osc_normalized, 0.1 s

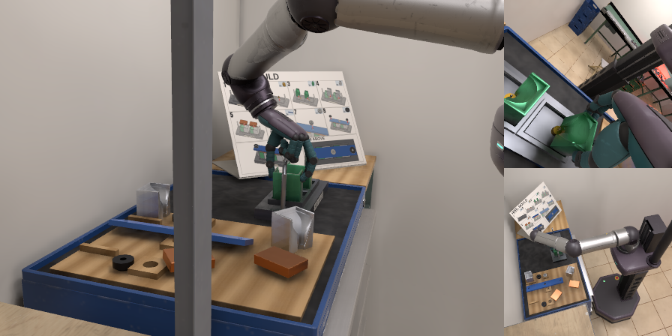R 509 -203 93, -1 12 -99, -100 -3 1, 52, tips 14 13 125, 24 80 125, 6 80 126, -10 43 56, -22 42 51. Base. Camera 253 762 357, 32 -91 -25, -94 -34 3

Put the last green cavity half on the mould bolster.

[-0.002, -0.009, -0.010, 0.017, 0.003, 0.000, 0.23, 0.000, 0.000, 0.000, 0.000, 0.000, 0.000, 0.000, 0.000, 0.000, 0.000, 0.000, 0.000, 0.000, 0.000, 0.000, 0.000, 0.000, 0.000]
